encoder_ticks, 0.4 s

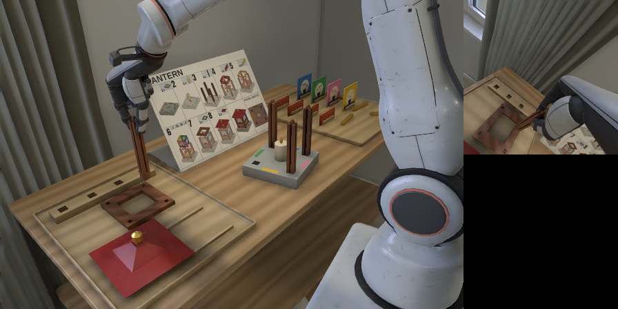R joints 3 13 99 -12 34 -3, 714 -25 220, 2 0 -100, 99 -11 2, 5, tips 21 47 176, 23 81 178, 9 64 89, -15 61 79, -31 60 72. Torso joints 474. Base. Camera 38 517 585, 51 -71 -49, -83 -56 -6
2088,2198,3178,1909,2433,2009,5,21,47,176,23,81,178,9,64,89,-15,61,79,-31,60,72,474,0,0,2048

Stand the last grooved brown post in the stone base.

2215,2119,3272,2100,2438,1716,0,24,71,168,27,57,169,9,64,89,-15,61,79,-31,60,72,474,0,0,2048
